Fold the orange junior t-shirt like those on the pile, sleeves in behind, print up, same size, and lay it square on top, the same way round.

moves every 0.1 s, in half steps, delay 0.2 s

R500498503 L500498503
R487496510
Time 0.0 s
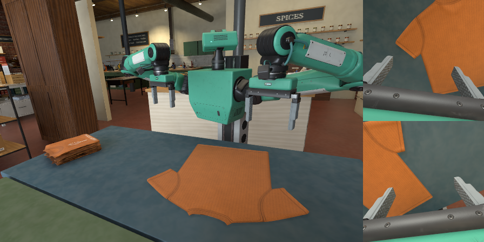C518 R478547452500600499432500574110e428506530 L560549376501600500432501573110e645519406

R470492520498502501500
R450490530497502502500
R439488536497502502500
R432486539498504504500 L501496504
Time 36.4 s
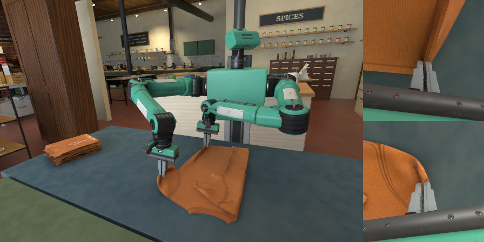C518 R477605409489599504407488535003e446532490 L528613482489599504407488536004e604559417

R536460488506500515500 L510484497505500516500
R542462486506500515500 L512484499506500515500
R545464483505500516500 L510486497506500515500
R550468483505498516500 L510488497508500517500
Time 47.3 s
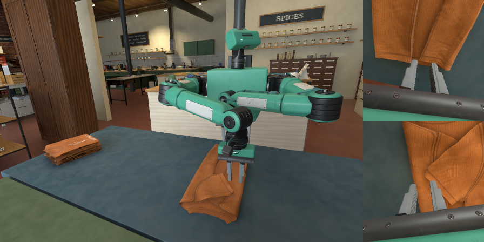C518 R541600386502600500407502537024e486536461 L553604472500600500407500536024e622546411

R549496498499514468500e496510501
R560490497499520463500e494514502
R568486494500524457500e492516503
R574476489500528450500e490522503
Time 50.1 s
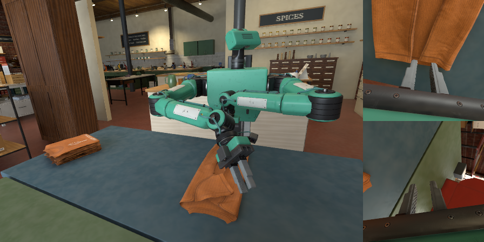C518 R537586352514567427534428440024e473548467 L553604472500600500407500536024e622545411

R390544553560554490500e500484500
R396530558554550492500e497482500
R415518560548546491500e497484500
R429510559544540492500e500486500 Le502502499
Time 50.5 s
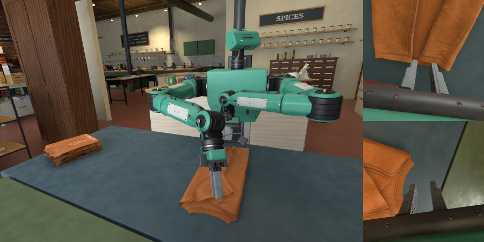C518 R516596363499591459500459409024e472543468 L553603472500600500407500536024e622545411

R441502555538534494500e502488499
R453494548534528495500e504490499
R466490541528524494500e504492499
R477492535522518496500e506498495
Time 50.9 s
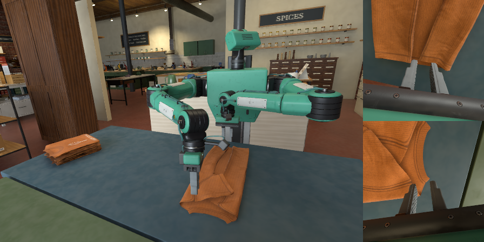C518 R503597374498599487475486404024e471540468 L553603472500600500407500536024e622545411

R482492526515512496500e505498494
R489496518510508497500
hold
R501496504503502500500
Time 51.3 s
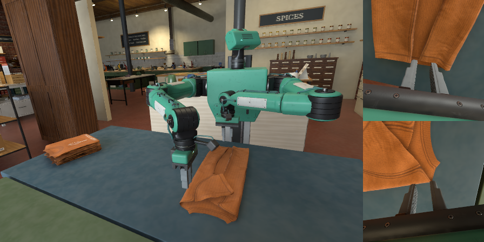C518 R499596379500600499465499406024e470539469 L553604472500600500407500536024e622545411

hold
hold
hold
hold
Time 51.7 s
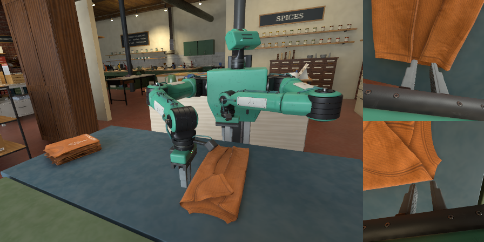C518 R499596379500600501464501407024e471539468 L553604472500600500407500536024e622545411

R501500502498500501525 L507494482500508500526
L511490462500514500500
R501502502 L515488446500518500500
R503502500 L515488441500522500500
R503504500 L516488438500524500500
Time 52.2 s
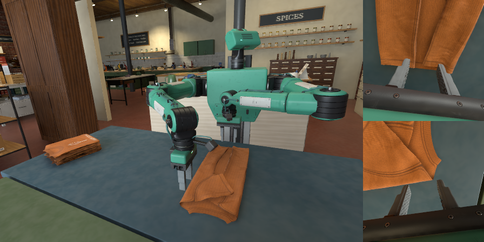C518 R499596379500600500464500407049e471539469 L555602466500600500410500543050e629544410

R503504500 L515486434500524500500
R501504502 L515486431498526501500
R501504502 L513486428498526501500
R501504502 L512486426500528500500
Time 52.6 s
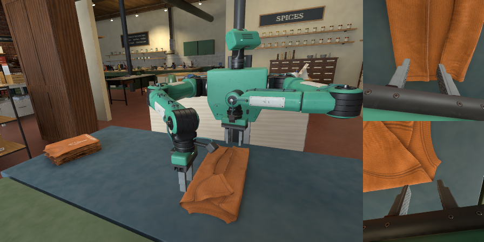C518 R499597379500600500464500407049e471540468 L558600452500600500419500559050e641542410

R503504500 L512486423500530500500
R503504500 L511488422500530500500
R503504500 L508490421500530500500e528494504
R500504500 L504490422500532500500e520494503
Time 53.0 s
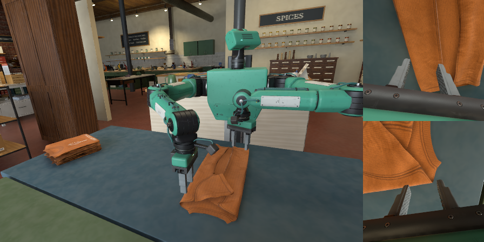C518 R500599378500600500464500407049e472540468 L560597435500600500433500574050e650542411

R500506500 L498492421498532501500e514494502
R501506502 L494494422498532501500
R503506500 L492498423498532501500
R502502499 L486498425498532501500
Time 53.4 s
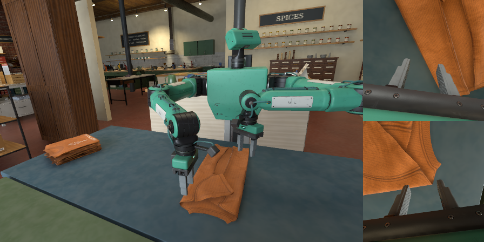C518 R500600378500600500464500407049e472541468 L561596418500600501451499587050e654540411

R503504500 L482502426498532501500
R501504502 L476504428499532498500
R501506502 L472506431499532498500
R501506502 L468510434498532501500e455502497
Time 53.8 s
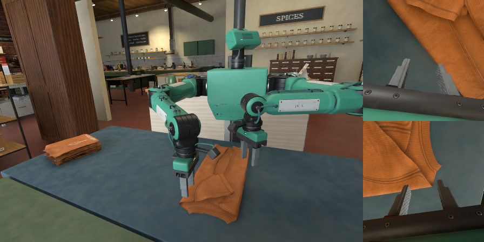C518 R500602378500600500464500407049e473542467 L557597402500600501473499596050e650542411

R503506500 L466512435498532501500
R503504500 L463512438498530501500
R501504502 L461512442498530501500
R501504502 L461514445498528501500
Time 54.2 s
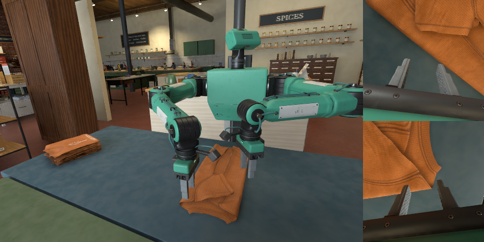C518 R501603377500600500464500407049e474543467 L550599388500600501495499600050e641542410

R501504502 L460514447498528501500
R501502502 L461514449498526501500
R500502500 L461514452498526501500
R500502500 L463514455498524501500e430506508
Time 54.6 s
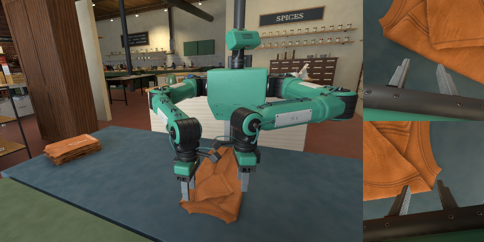C518 R501604377500600500464500407049e474543467 L542603376500600501515499599050e630545410

R501502502 L466512458497522500500e430502510
R501502502 L468510461497520500500
L471510469498518501500
R501500502 L484506482
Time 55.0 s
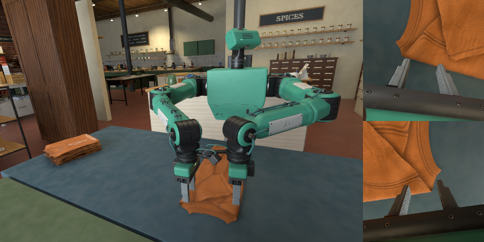C518 R501605376500600500464500407049e475544466 L535606367500600501531499595050e617545412

L494500495498504501500
L501496502
hold
hold
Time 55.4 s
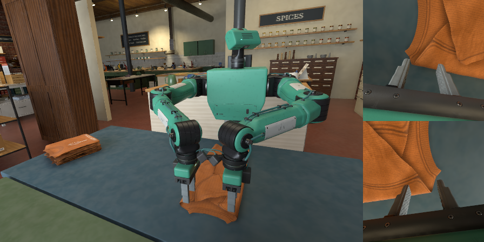C518 R501606376500600500464500407049e475544466 L533607364500600500536500593050e613546413

hold
hold
L501496502
hold
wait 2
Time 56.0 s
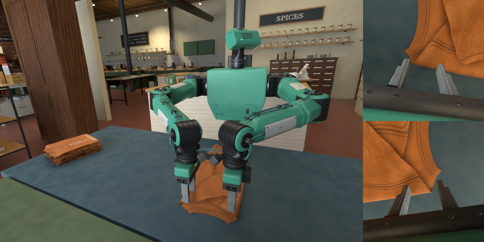C518 R501605376500600500464500407049e475544466 L533606364500600500536500593050e613546413

R501506504 L501506504
R503518508499500498500 L499518506
R504528509 L499530508
R504530509 L500532510
R504526509 L500526510
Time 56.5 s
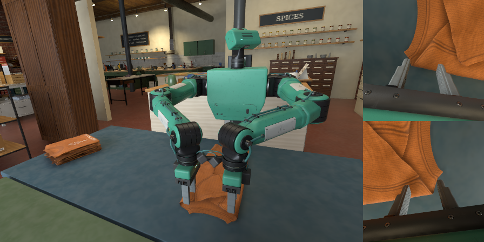C518 R501609377500600499464500407049e474546467 L533610365500600500536500593050e613548413

R504514505 L501516504
R502506503 L500508503
R502504503 L501504502
R501506504 L501504502
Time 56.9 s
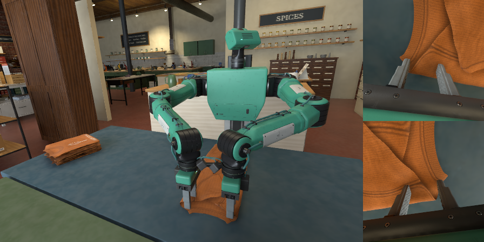C518 R502613378500600500464500407049e473548467 L532614366500600500536500593050e613551413

R500506503 L502504503
L501506504
R501504502 L501506502
L500506500
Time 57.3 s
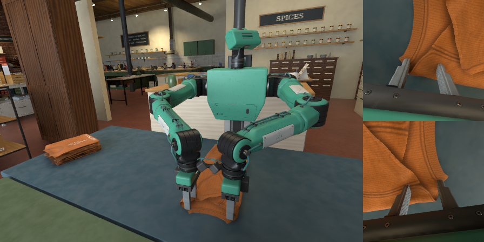C518 R502614378500600500464500407049e473548467 L533615366500600500536500593050e613551413

L501506502
R501506502
hold
hold
hold
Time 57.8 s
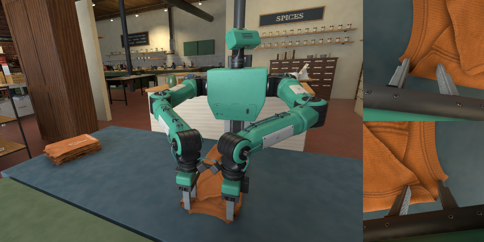C518 R502614378500600500464500407049e474549467 L532616366500600500536500593050e613552414

R500506503500500500494 L501504502500500500494
hold
R498504501498500501494 L500504500500498500494
L500504500
R500504500498500501494 L500504500497500500494
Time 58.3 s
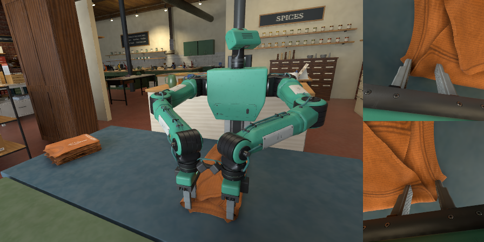C518 R502614378501600500464500407038e474549467 L533616366500600501536499593038e612552414

hold
R500506500500500500494 L503506500500500500494
hold
R498504501500500500494 L502504499500500500494
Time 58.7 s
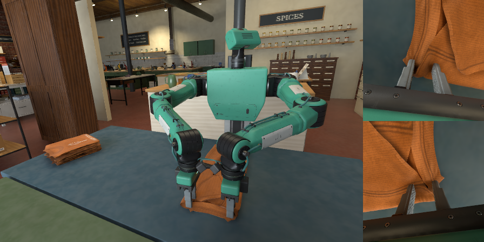C518 R502614378500600500464500407026e474549467 L532616366500600500536500593027e612552414

hold
R498506501498500501494 L502506499498500501494
hold
R498504501500500500494 L503504500500498500494
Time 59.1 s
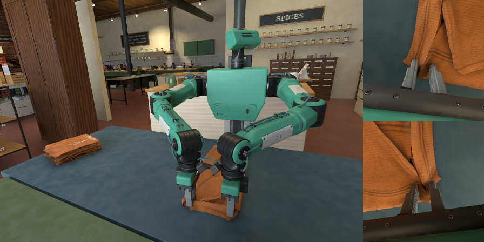C518 R502614378500600500464500407015e474549467 L532616366500600501536499593016e612552414

hold
R500506503500500500497 L503506500499500498496
hold
R500504503500500500497 L501504502498500501497
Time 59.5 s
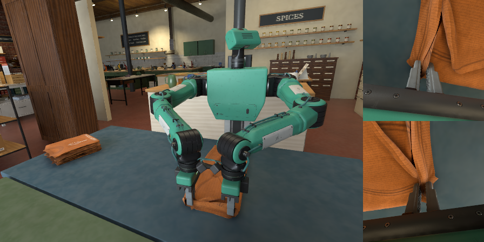C518 R502613378500600500464500407007e474549467 L532616366500600501535499594007e612552414

hold
hold
R500506503
hold
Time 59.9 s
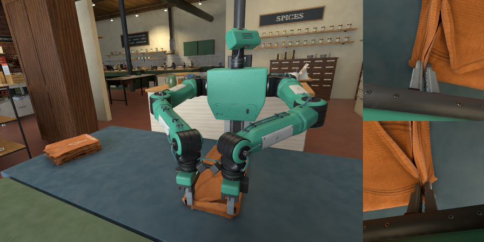C518 R502613378501600500464500407006e474549467 L532616366500600500536500593005e612552414

R500504503500500500504 L503506500500500500504
hold
hold
R500506503
hold
L501504502
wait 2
L504506502
R500504503
hold
L501506502
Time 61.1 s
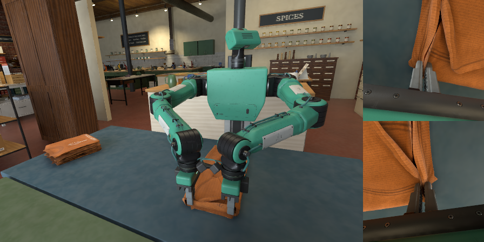C518 R502613378501600500464500407006e474549467 L532616366500600500536500593005e613552414

hold
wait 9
R498496501497500502500 L504496502497500500500
R498486501494502505500 L505486504493500500500
R500476503491502504500 L505476506490500503500
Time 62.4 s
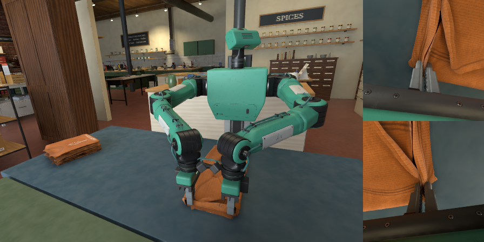C518 R502613378501600500464500407006e473549467 L532616366500600500536500593005e613552414

R502466506489500506500 L505468506489498506500
R503462508486500505500 L505462506489500506500
R503460508486500505500 L505460506488500504500
R504460509486500505500 L504460509485500504500
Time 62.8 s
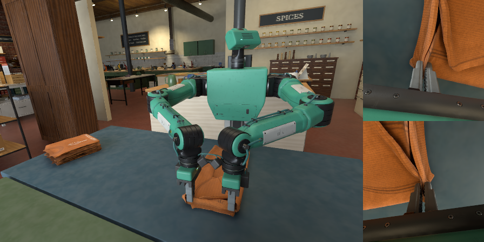C518 R502609378497600493464492407006e469545470 L533611366497600493535507593005e619549412

R506458511486500505500 L506460511486500505500
R505458514486500505500 L508458514485500506500
R506458515486500505500 L508458514485500506500
R506458515485500506500e480474517 L508460517485500506500
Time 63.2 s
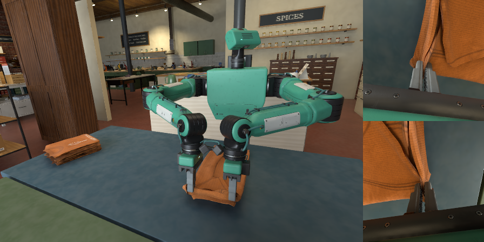C518 R503601380493598483464482408006e463540473 L534603368494598484535517592005e626545411

R508460517485500506500 L509460518486500505500e523474497
R507462520486500505500 L509462518486500505500e522472499
R509464518486500505500 L509464518486500505500e522482499
R507470520488500504500 L510470520488500504500e519494498
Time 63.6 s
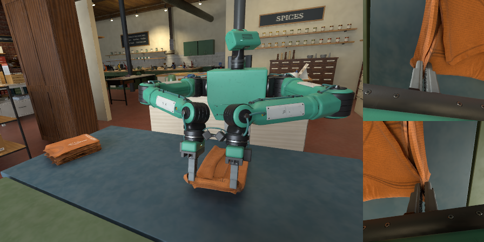C518 R504594382489596474465472411006e460536476 L535596371490596474534527590005e631541410

R508470517488500504500 L509470516488500504500e517486500
R508478517491500504500 L508478517490500503500
R506482515492500503500 L506482515492498503500
R503486510 L504486509
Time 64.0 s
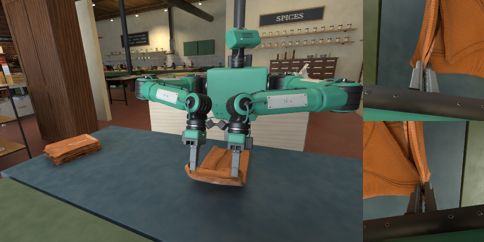C518 R506587386486592464467462414006e456531480 L537589375487593465533538586005e637537410

R502494506498500501500 L504494505498500501500
L501498502
hold
hold
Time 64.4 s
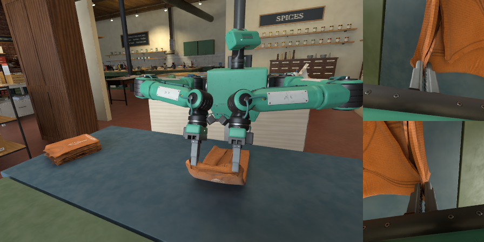C518 R506585388485591462467459415006e455530481 L537587376486592462532540586004e638536410

hold
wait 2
B497500500
B489500500
B477500500
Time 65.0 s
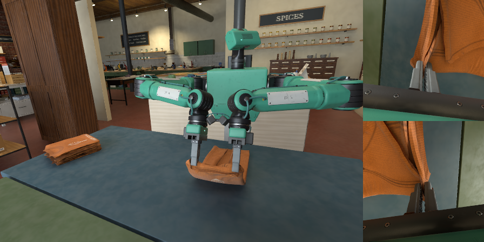C518 R506585388485591462467459415006e455530481 L537587376486592463532540586004e638536410

B464501501
L503492508497500500500 B453501501
B445501500
B438501500
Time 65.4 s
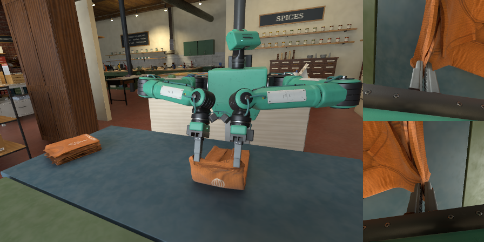C518 R512585400485591462467459415006e460530493 L543587388486592462532540586004e644536423

B434501500
B432501501
B432501500
B435501500
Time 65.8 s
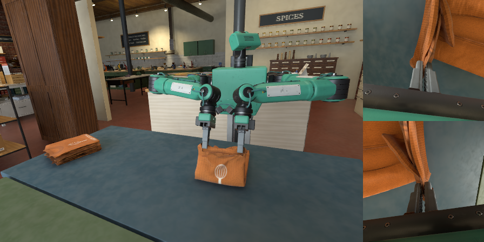C518 R522584425485591462467459415006e470530518 L553587413486591462532541585004e653536448

B441501500
B448501501
B457501501
B469501500
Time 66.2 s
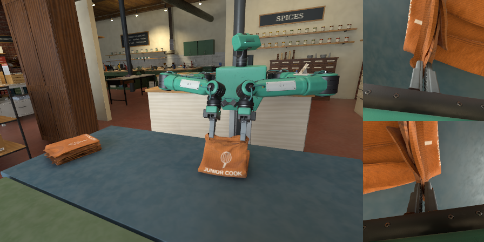C518 R531584448485591462467459415006e480530541 L562587437486591462532541585004e662536471

B481500500
hold
hold
hold
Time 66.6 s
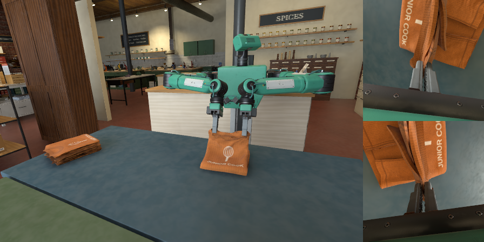C518 R535584457485591462468459415006e483531549 L566587445486591462532541585004e666536480

hold
hold
hold
hold
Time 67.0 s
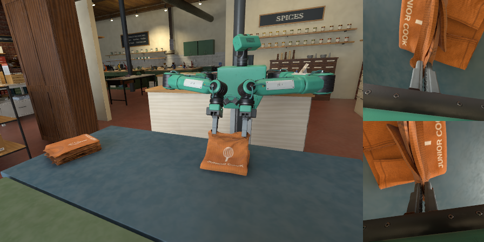C518 R535585456485591462467459415006e483530549 L566587445486591462532541586004e666536479

hold
hold
R495480486496500501500 L495478486496500501500
R487460470492500503500 L487460470492500503500
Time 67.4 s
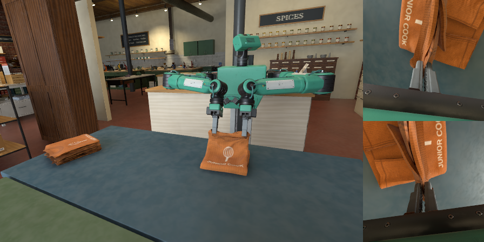C518 R535585456485591462467459415006e483530549 L566587445486591462532540586004e666536479

R483450460491500504500 L481450462491500504500
R483454460491500504500 L483452460491500504500
R481454462490500503500 L483452460490502503500
R484454462490500503500 L484456462490502503500
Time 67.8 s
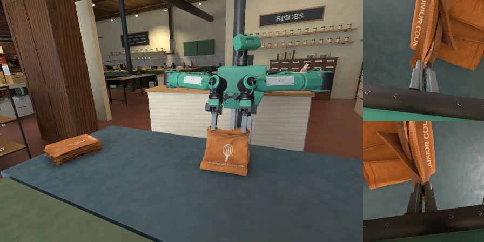C518 R532576449483589457469454417006e485528548 L562579437484589457531546583004e663533480

R483466460492500503500 L483466460492500503500
R484480459 L483478458495500504500
R483488458497502502500e527498479 L483488458497500502500
R483488458e530498477 L483488458496500501500
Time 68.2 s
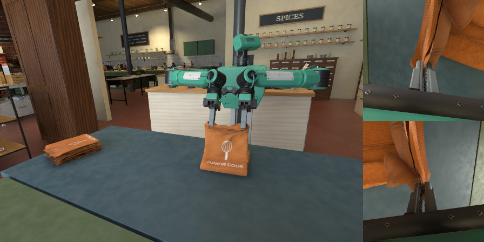C518 R528570440482587453469450419006e488526545 L559572428482587453531550581004e658531480

R483486458496500501500e529502478 L483486458
R483486458496500501500 L484486459497500502500
R481486459 L484486459497500502500
R485490461497500502500 L485490461496500501500e463496508
